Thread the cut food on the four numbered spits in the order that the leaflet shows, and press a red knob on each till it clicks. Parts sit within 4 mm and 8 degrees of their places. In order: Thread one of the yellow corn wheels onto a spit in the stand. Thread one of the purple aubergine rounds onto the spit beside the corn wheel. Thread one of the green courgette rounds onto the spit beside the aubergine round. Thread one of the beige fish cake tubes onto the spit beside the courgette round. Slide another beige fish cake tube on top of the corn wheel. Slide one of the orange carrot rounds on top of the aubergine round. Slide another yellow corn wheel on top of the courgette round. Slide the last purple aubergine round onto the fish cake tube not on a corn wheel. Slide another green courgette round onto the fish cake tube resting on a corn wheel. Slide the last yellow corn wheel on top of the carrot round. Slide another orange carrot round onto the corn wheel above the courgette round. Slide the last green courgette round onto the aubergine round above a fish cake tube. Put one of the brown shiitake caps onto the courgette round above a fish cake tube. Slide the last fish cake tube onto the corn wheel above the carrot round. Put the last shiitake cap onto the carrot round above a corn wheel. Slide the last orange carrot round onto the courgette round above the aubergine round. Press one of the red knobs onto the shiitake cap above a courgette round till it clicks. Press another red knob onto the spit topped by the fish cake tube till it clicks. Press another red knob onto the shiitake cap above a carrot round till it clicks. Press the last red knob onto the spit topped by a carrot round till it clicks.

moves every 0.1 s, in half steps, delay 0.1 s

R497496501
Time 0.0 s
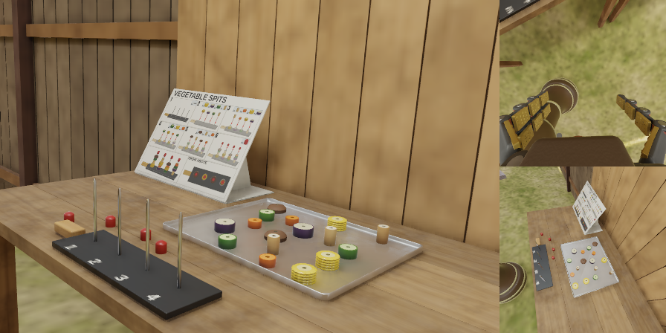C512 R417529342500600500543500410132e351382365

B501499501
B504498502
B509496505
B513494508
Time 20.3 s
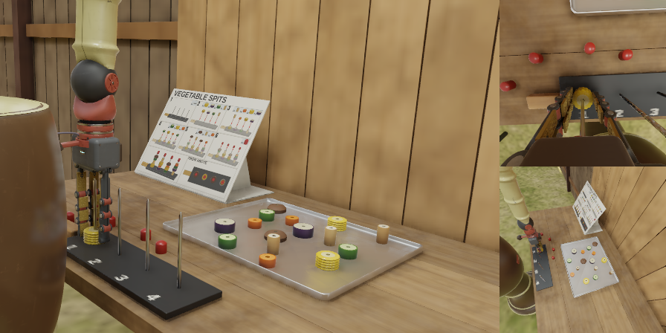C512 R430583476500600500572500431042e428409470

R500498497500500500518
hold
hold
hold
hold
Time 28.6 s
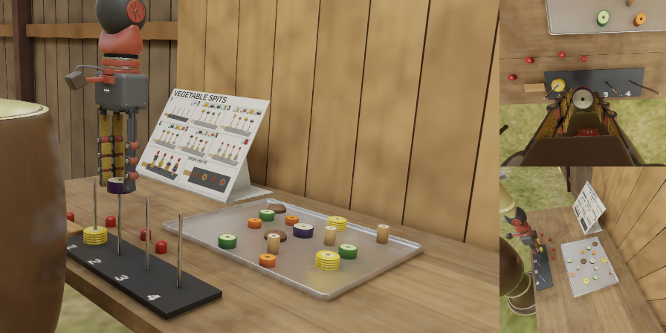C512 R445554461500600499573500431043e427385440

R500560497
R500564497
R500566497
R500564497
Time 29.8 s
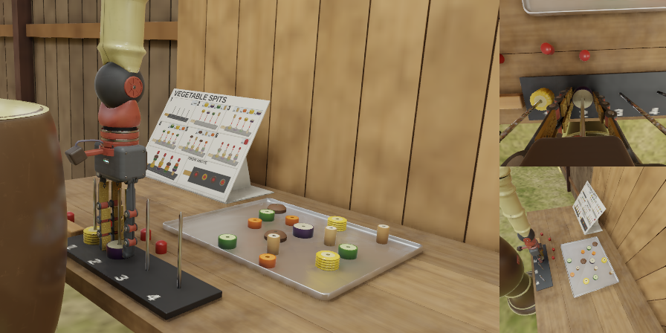C512 R445583461500600500573500431043e441410456

R500498500500500500513
R500498497
hold
hold
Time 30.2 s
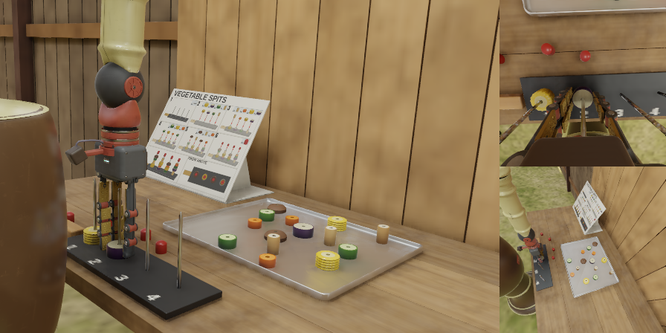C512 R445583461500600500573500431048e441410456

hold
R500494497
R500476497
R501454499
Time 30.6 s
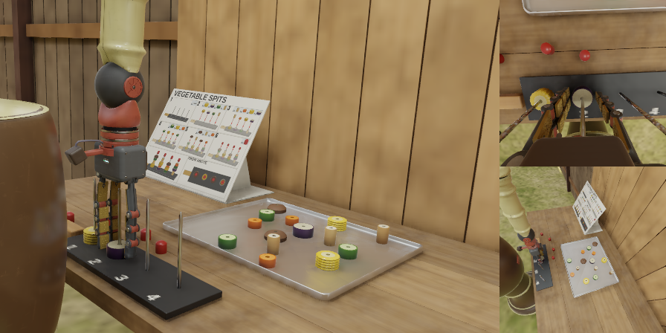C512 R445583461500600500573500431056e441410456

R500426497
R498406496
R498394496
R501394499
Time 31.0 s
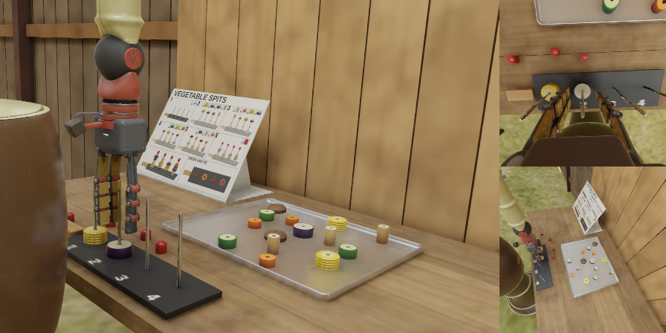C512 R445566461500600500573500431056e431392444

R513398504
R530410512
R559448526
R583492538
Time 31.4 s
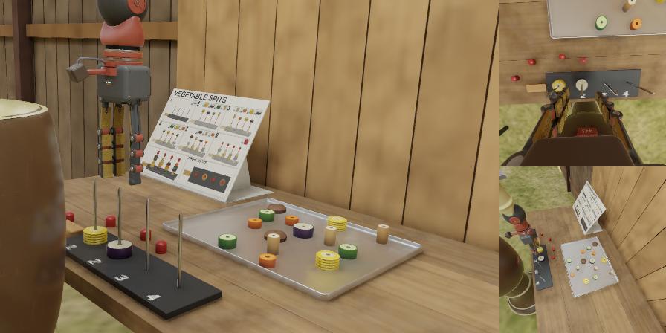C512 R449546463501600500573500431056e424380434

R594524543
R592540543
R586548538501500499500
R580550535
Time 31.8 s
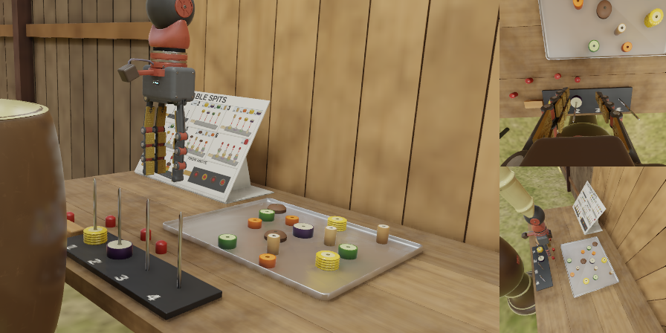C512 R466551471499600499573500431056e435387441

R580550535
R580552535
R576556534
R564558528
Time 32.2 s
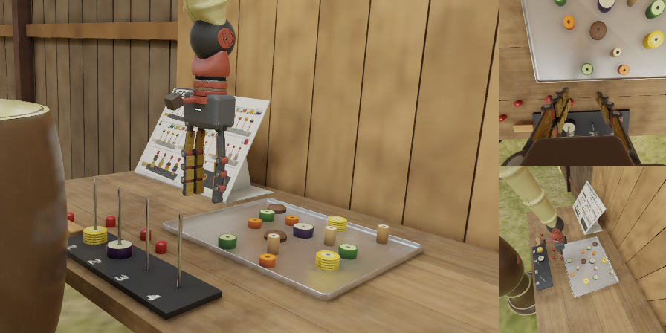C512 R483562479499600500573500431056e449399449

R539552518503500497500
R514540505
R501520499
hold
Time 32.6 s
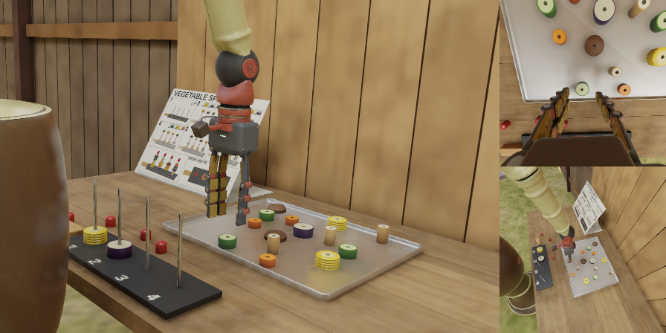C512 R493575484499600500573501431056e458411454

R499498499
hold
hold
hold
